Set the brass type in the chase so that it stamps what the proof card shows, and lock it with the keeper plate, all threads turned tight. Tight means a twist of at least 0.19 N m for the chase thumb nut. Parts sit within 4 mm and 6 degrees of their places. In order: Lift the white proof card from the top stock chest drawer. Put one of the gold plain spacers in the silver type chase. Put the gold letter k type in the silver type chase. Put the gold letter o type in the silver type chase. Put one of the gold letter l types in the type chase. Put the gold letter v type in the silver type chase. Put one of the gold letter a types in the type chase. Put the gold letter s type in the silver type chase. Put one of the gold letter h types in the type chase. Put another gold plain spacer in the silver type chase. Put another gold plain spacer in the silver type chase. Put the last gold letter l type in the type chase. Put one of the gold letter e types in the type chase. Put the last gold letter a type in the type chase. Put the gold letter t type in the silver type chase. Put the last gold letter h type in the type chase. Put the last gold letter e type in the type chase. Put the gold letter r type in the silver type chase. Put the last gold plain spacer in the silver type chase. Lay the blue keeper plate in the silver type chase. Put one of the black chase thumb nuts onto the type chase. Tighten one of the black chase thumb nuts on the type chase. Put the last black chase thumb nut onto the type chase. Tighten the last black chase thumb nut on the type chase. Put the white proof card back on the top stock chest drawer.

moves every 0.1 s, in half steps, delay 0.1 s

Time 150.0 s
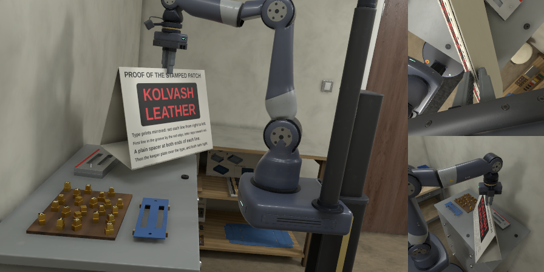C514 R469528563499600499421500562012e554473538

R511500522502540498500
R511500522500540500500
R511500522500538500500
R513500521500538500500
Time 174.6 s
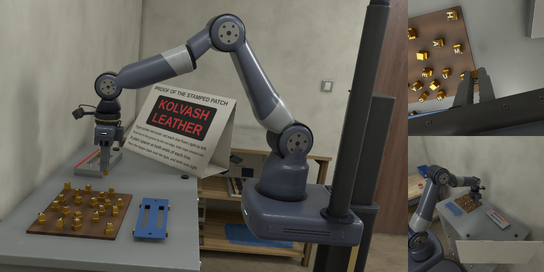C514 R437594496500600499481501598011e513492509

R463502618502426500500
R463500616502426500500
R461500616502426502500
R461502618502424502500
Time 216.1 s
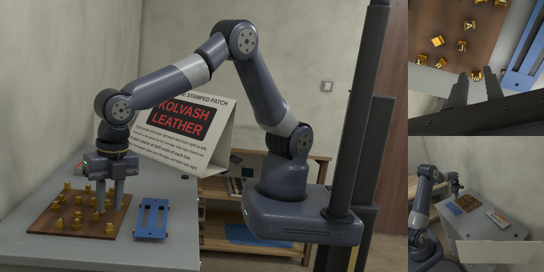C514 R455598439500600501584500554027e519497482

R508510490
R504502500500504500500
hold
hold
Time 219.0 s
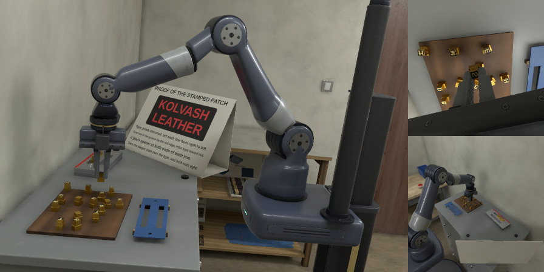C514 R438594482500600500598500521011e514494501

R459502614500516500500
R459500612500516502500
R459500612502516502500
R459502612502514500500
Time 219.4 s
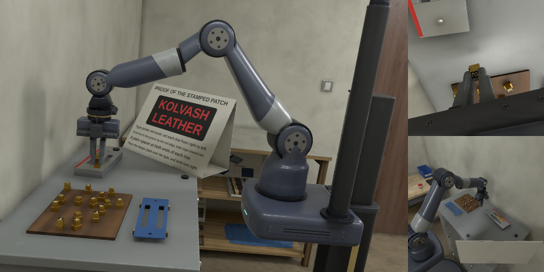C514 R429594506500600500600500509011e508496512

R459502612500514500500
R461506608500514500500
R464510598500514500500
R475518573502510502500
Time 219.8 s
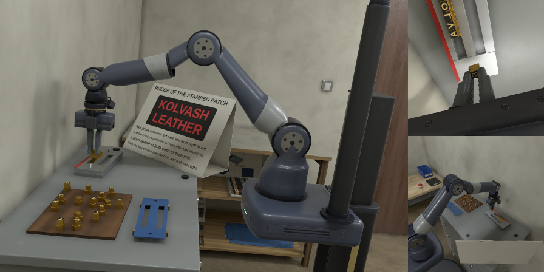C514 R419595530501600500600499498011e502503523

R486520547502506502500
R495512522
R500504506500502500500
hold
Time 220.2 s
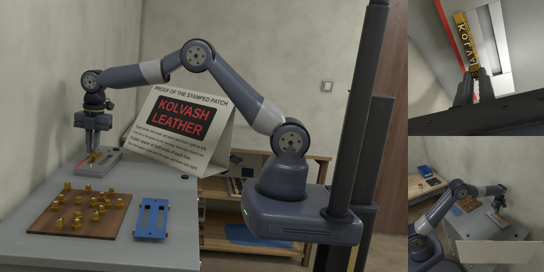C514 R415598539500600500600500494011e498509529

hold
R504508498
R504514498
R504520498
R504520500
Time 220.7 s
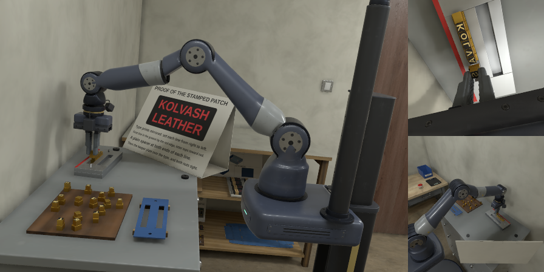C514 R415599539501600500600499493011e497510529

R504518500
R504516502
R504514502
R504510504
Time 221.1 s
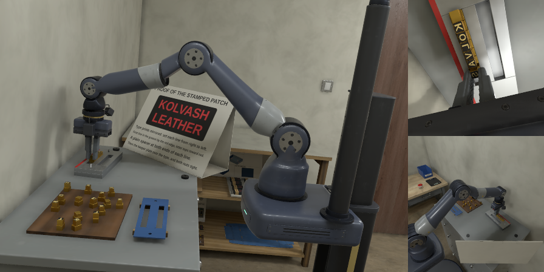C514 R415603539501600500600499494011e496511529

hold
R504502502
hold
hold
hold
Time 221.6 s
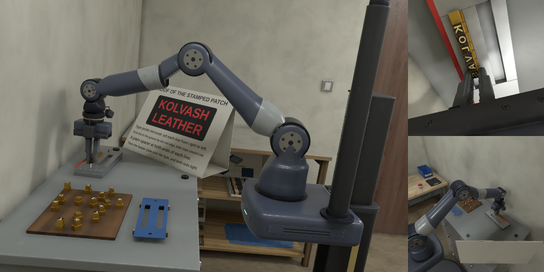C514 R415604540501600500600499494011e496512529

R504500500500500502510
R504500500500500502507
R504500500500500500500
hold
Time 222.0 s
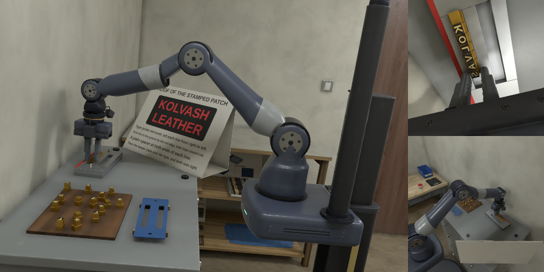C514 R416604539500600500600500494018e496511529

R504494500
R504480500
R504472492500492500509
R505472478500480500500
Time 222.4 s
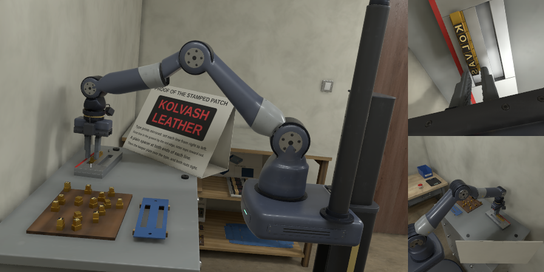C514 R416601539500600500600500494018e497511529

R506476452500460500500
R505482426500438500500
R506490406500422500500
R507496396500414500500
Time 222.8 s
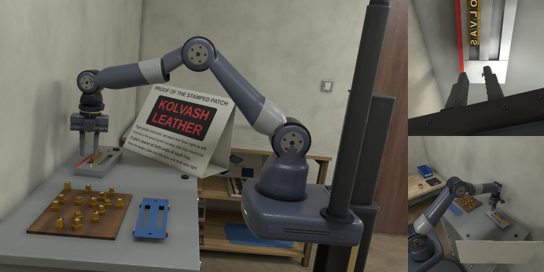C514 R416597526500600500595500531027e498508524

R507500394500412500500
R505502394500410500500
R505504396500414500500
R506510402500418500500
